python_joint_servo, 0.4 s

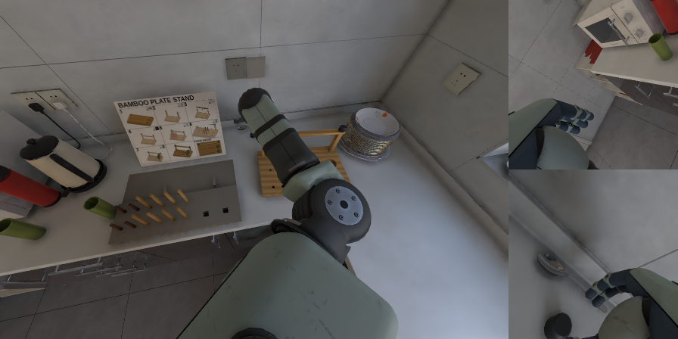R joints 99 21 -30 60 -8 -6 36, 569 -562 860, 0 0 -100, 65 -76 0, 47, tips 13 9 104, 20 69 105, 5 69 105, -8 34 55. L joints 157 -8 -58 121 -31 -10 6, 411 455 1155, 0 0 -100, -82 -58 -1, 81, tips 13 10 103, 18 -89 104, 3 -89 105, -11 -90 102. Torso joints 780. Base. Head -48 56. Camera 102 -53 1501, 37 -41 -84, -74 -67 0
right.servo_j([1.724, 0.359, -0.528, 1.047, -0.138, -0.098, 0.625])
right.gripper.move(0.047)
right.move_thumb(0.013, 0.009, 0.104)
right.move_index(0.020, 0.069, 0.105)
right.move_middle(0.005, 0.069, 0.105)
right.move_ring(-0.008, 0.034, 0.055)
left.servo_j([2.746, -0.143, -1.011, 2.105, -0.540, -0.181, 0.104])
left.gripper.move(0.081)
left.move_thumb(0.013, 0.010, 0.103)
left.move_index(0.018, -0.089, 0.104)
left.move_middle(0.003, -0.089, 0.105)
left.move_ring(-0.011, -0.090, 0.102)
torso.move(0.780)
base.move(0.000, 0.000, 0.000)
head.move(-0.837, 0.986)

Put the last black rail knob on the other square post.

right.servo_j([1.712, 0.362, -0.523, 1.037, -0.136, -0.096, 0.627])
right.move_thumb(0.013, 0.010, 0.104)
head.move(-0.835, 0.986)
